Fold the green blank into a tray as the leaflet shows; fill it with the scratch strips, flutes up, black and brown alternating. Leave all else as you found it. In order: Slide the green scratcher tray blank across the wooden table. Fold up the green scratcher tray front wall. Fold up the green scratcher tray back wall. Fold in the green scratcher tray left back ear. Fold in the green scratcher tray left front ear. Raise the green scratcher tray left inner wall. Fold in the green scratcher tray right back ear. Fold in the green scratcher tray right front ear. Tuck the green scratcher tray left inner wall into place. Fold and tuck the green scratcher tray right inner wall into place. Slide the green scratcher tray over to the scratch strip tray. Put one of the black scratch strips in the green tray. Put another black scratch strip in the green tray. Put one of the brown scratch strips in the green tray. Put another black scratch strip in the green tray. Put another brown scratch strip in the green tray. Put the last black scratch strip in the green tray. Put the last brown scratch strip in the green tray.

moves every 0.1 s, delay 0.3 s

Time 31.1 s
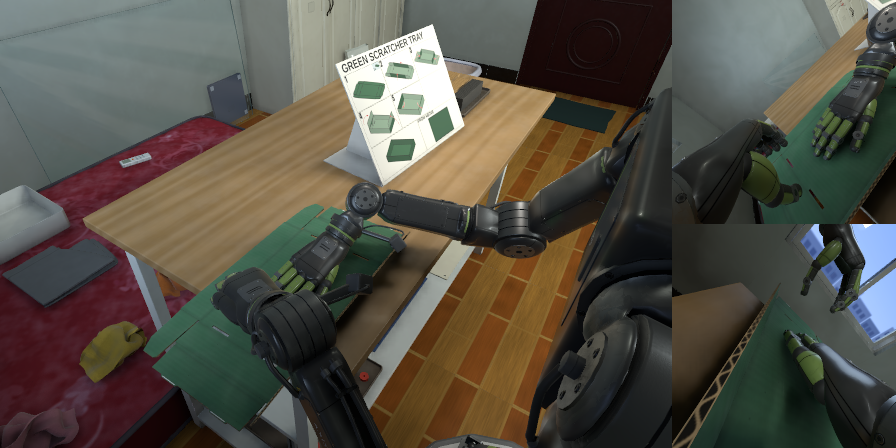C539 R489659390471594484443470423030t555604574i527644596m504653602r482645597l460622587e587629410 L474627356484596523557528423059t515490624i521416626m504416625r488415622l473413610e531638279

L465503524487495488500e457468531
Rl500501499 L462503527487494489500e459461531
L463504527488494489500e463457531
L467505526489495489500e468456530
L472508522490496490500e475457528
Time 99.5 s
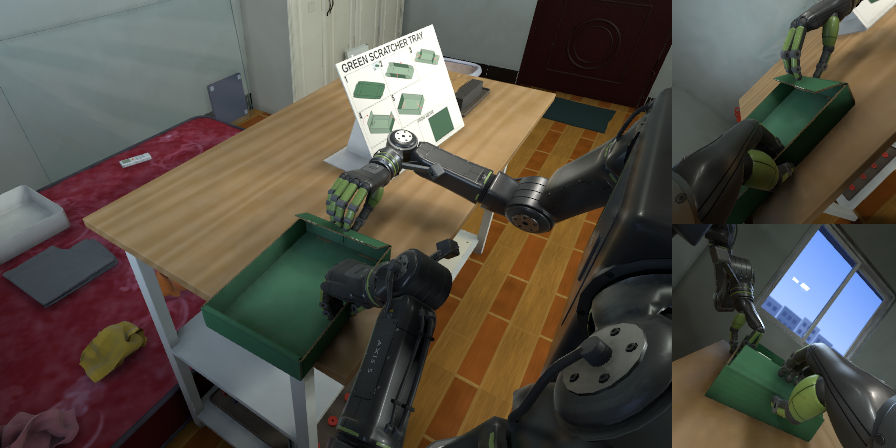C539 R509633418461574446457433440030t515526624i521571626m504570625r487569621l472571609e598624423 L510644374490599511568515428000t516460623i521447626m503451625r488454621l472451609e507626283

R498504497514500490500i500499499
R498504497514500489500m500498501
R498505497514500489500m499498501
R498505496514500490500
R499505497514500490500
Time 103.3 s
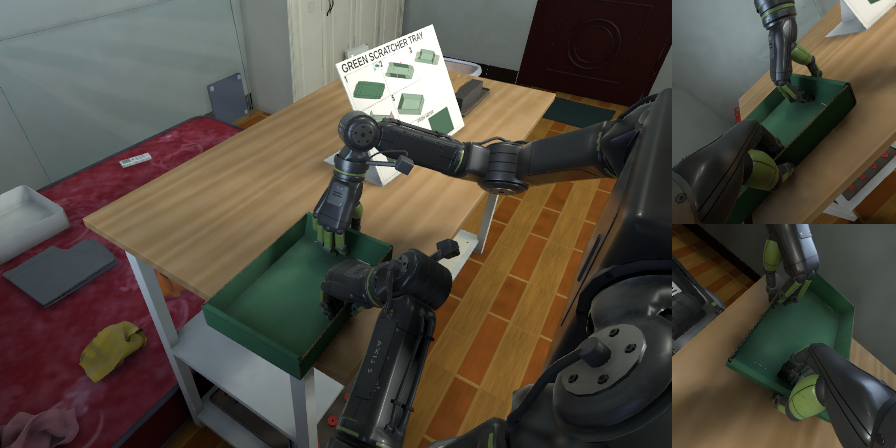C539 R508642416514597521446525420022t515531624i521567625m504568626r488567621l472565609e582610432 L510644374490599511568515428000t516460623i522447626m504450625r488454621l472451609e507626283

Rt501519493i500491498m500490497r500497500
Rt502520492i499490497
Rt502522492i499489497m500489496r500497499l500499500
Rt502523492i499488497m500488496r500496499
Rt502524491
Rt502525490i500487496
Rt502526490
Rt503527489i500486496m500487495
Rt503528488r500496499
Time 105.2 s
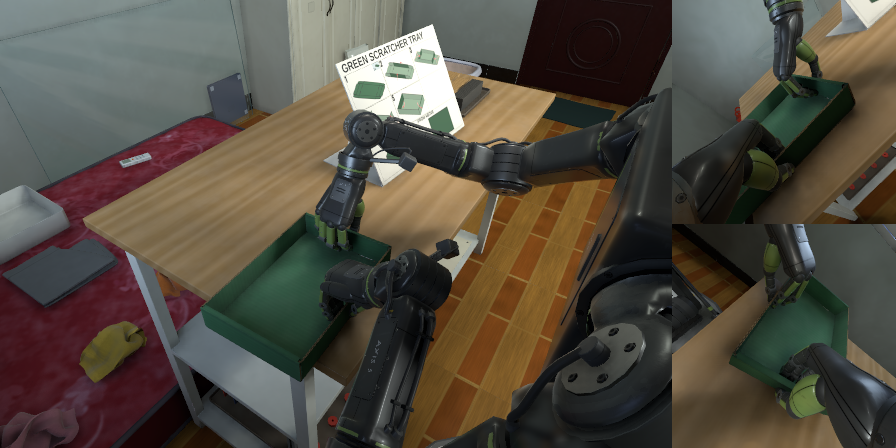C539 R508642417510599514445517418005t515540622i521559624m504560624r488562620l472562609e585611433 L510644373490599511568515428000t516461624i521448626m504451625r487454621l472451609e507626283

R500497499489501508500
R500497499489501508500m501488494r501495498
R500498499489501508500
R500498499489501508500
R500498499489501508500
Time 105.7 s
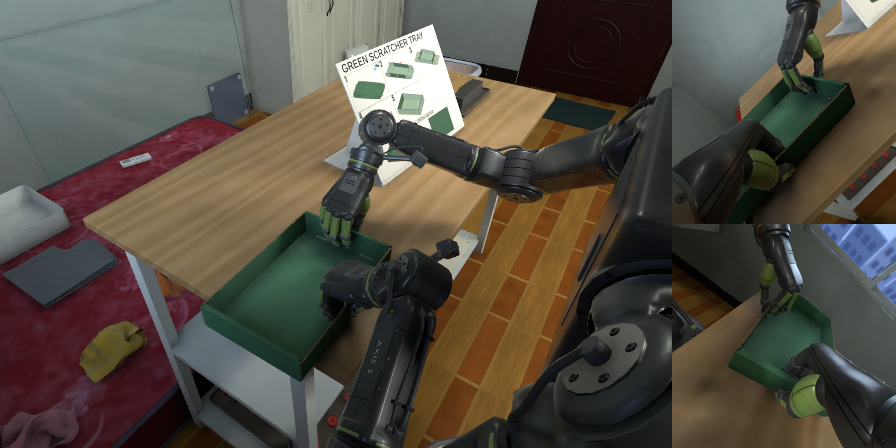C539 R509642417496600494444493417004t515540622i519558624m504559625r487561621l472562609e592614432 L510644373490599511568515429000t516461624i521448626m504451625r488454621l472451609e507626283

R499499499490501507500
Rt505529486
hold
hold
R498498497501501501500 Lm501504498r500502499
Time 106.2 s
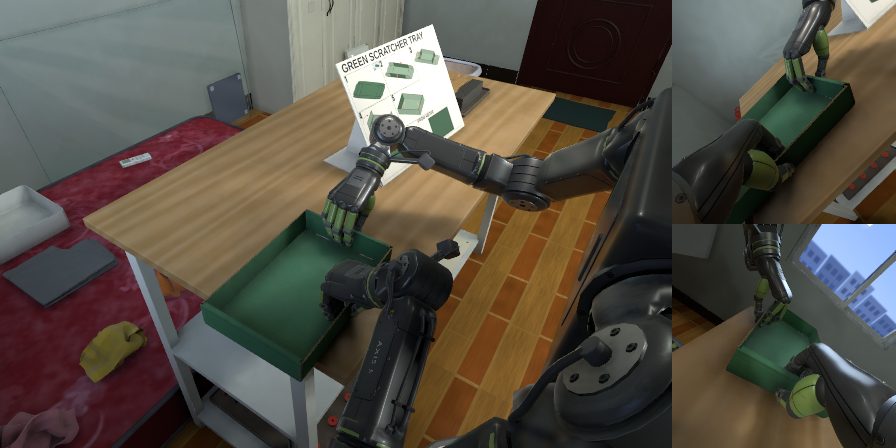C539 R509641418485596476447472420003t515541621i519558624m504559625r488562621l472565610e596618430 L510644373490599511568515429000t516461624i521448626m504451625r488454621l472451609e507626282

R498498496506501497500
R497499496510502494500
R497499495511502493500
R497499495512501493500
R497499495512501492500
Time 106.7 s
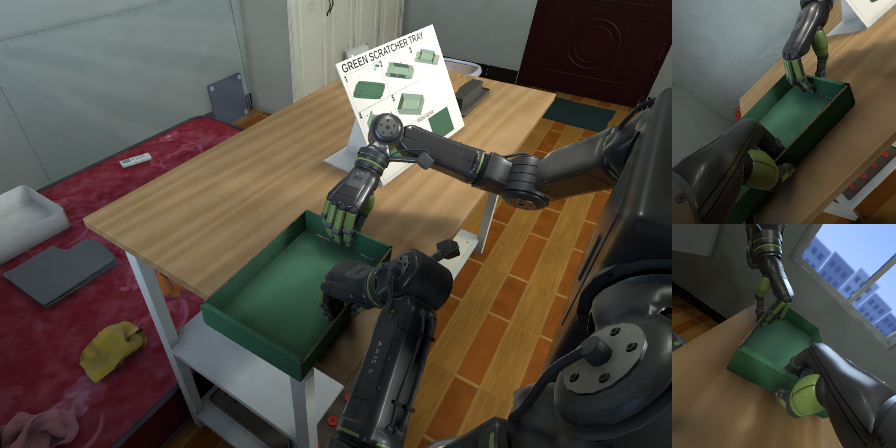C539 R509641418488598482446478418003t515541622i519559624m504559625r488561621l472564610e595617431 L510644373490599511568515429000t516461624i521448626m504451625r488454621l472451609e507626282

R498499495512501492500
R498500496512501492500
R498500496513500492500
R498500496513500492500
R499500496511501494500
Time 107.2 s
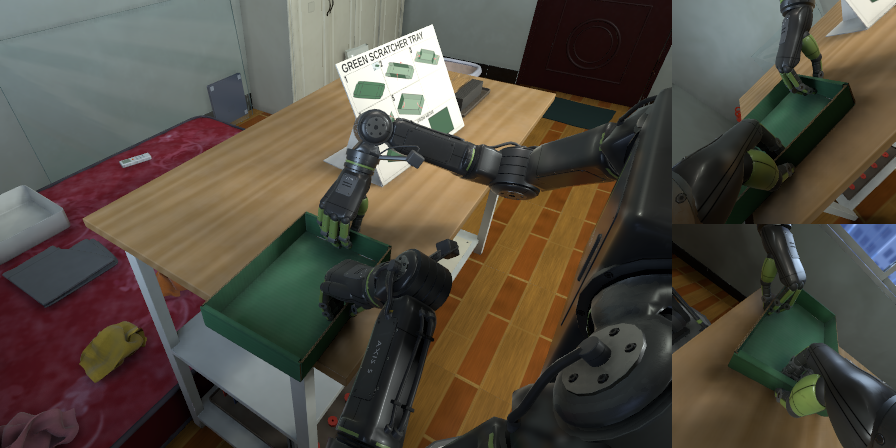C539 R508642417504600504444506417004t514540623i519558624m504559625r488560620l472560609e589613433 L510644373490599511568515429000t516461624i521448626m504451625r487454621l472451609e507626283

R499499498506501497500t505532483i501485494m500490495r500497499
R500499499
R500499499500500500500
hold
hold
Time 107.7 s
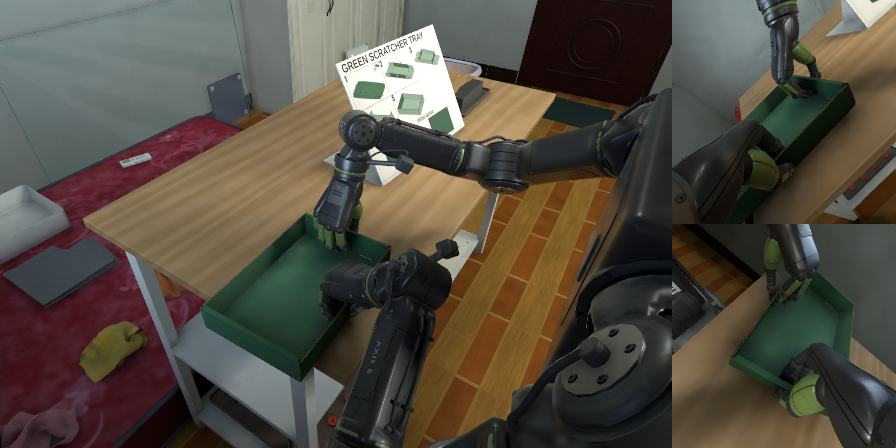C539 R508642417514597521446526420005t515538623i519557623m504559624r488559620l472558608e583609432 L510644373490599511568515429000t516460624i521448626m504451625r487454621l472451609e507626283

R500501499503500498500t505530485i500488495m501492496
R500502498505500497500t503522490i501492497m501494497r500498499
R500503498505500496500t502516494i501496499m501496499r500499500
R500505499505500496500t501512496i501498500m500497500l500501501
R501506499506501496500t501510497i501500500r500501500
R501507499506501496500t500508497i500501500
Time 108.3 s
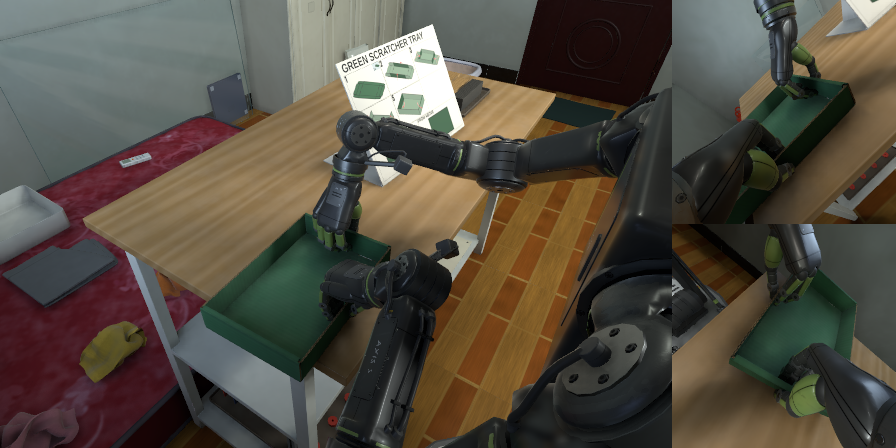C539 R508642417516596524447529420005t515538623i520557623m504559624r488559620l472558608e581609432 L510644373490599511568515429000t516460624i521448626m504451625r487454621l472451609e507626283

Rt500507498i500501500m500498499r500501500l500499500
Rr500502501
R501503500501500499500t500507498
hold
Rt500506498
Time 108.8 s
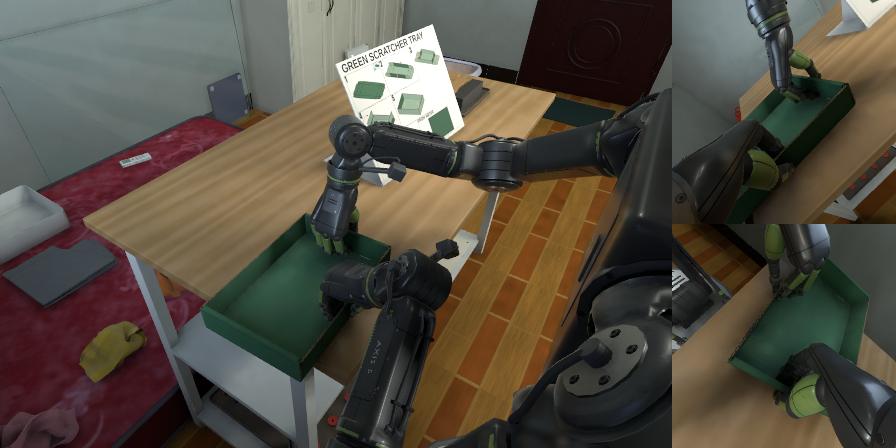C539 R508643416521593532448538423009t515535624i521558624m504559625r488560620l472559609e578608431 L510644373490599511568515429000t516460624i521448626m504451625r487454621l472451609e507626283

hold
Rm500499500
Ri500501500
R500499500500500500500 Lt499466481i496531482m500503498
hold
Rt501506499i499499500
hold
R500499499500500500500
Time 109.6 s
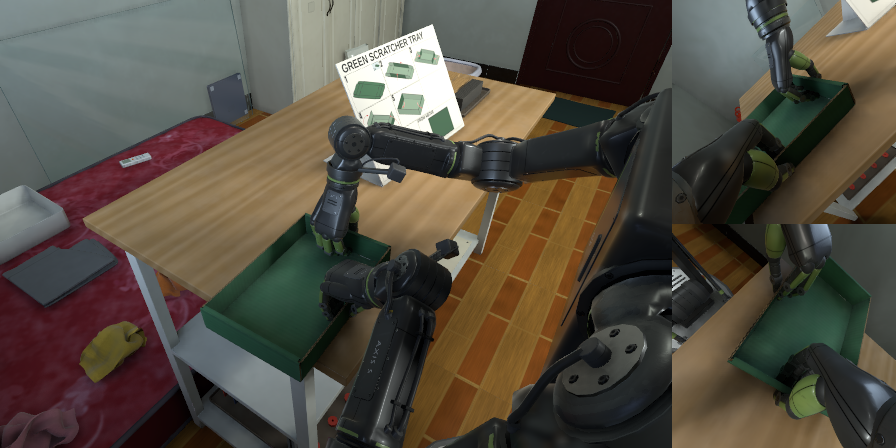C539 R508643416521592532448538423009t514535623i521559624m504559624r488561621l472558609e578608431 L510644373490599511568515429000t516460624i521448626m504451625r487454621l472451609e507626283

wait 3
Rm500499500
R501501500t500503499
R501502500501500499500t500499500i500501500m500501500
R501503500t500497500i500503500m500503500r500503500l500503500
Rt500496500i500505500m500505500r500505500l500505500
R502502500t500488500i500514501m500512501r500511500l500512500
Rt500487500i500518502m500515502r500508500l501511500
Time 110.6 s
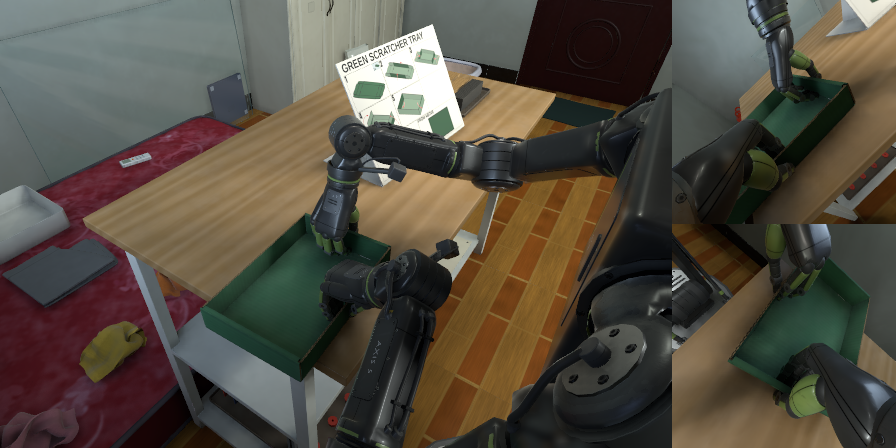C539 R508643416521593532449538423010t515535624i520559624m504560624r488561621l472558609e578608431 L510644373490599511568515429000t516460624i521447626m504450624r487454621l472451609e507626283

Rt500491500i501520502m500517502r500507501l500510500
Ri501520502m500516503r500505501l500506500
Ri501520502m500515503r500504501
Ri501520502m500513503
R500505498498500501500i501520502m500513503
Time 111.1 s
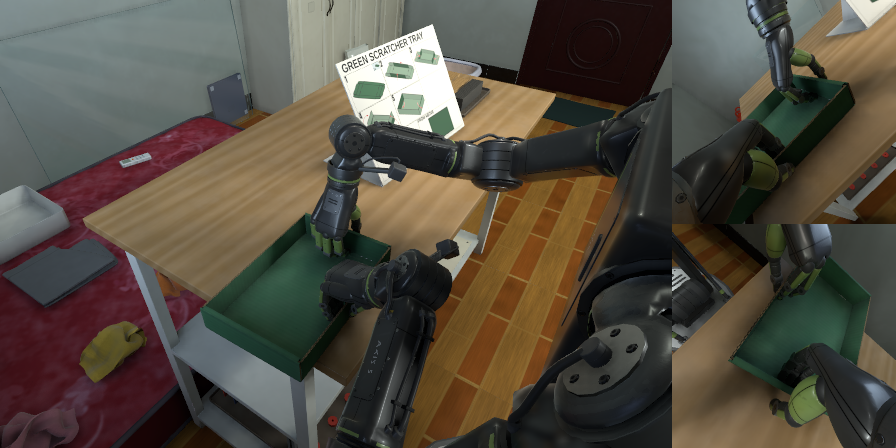C539 R508643417521592532448539423030t515521624i520565623m504567623r488571621l473571609e578608431 L510644373490599511568515429000t516460624i521447626m504450624r487454621l472451609e507626283

R501504498494500503500i501520502m500512503
R501503498491500505500i500520502m500511504r500499500
R501503498490499506500i500518501 Lt498467482i496532482m500503499
R501502498490499506500m499506503r500498500
R501501498491499506500i500511500m499503501
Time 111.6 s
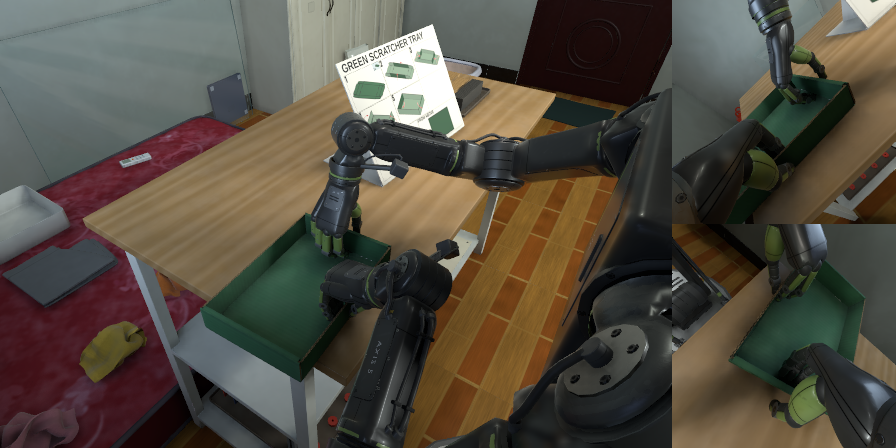C539 R508642417518594528447534422038t515521624i521573624m504575624r488575622l473574609e580608432 L510644373490599511568515429000t516460624i521447626m504450625r487454621l472451609e507626283

R501493499491499506500i500504501m499501501
R502480500491500506500i500491500m500499500
R501471501491500506500i500484500m500493499
R501469501490500506500i500485499m501492498
R504477505490500507500
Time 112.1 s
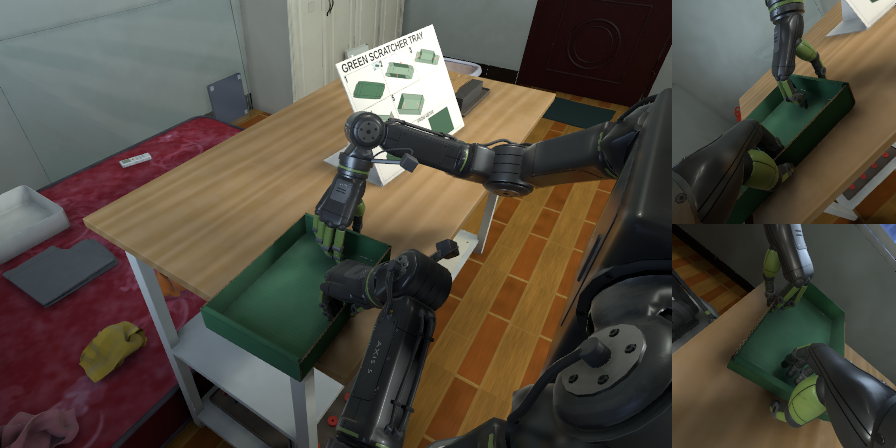C539 R508641416507599510446512417050t515521624i521590626m503581627r488573622l473574609e586611433 L510644373490599511568515429000t516460624i521447626m504450625r487454621l472451609e507626283

R508490509489501508500
R510499512487501509500
R510502513487501509500i500499500
R509506511487501508500
R507513507487501508500
